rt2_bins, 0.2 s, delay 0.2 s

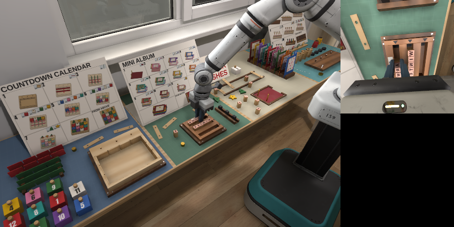R 444 -456 779, 1 -1 -100, 18 98 -1, 15. Base. Camera 1018 -24 1416, -51 -56 -65, -72 69 -3

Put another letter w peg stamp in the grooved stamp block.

0 128 128 128 128 128 128 193 128 128 128
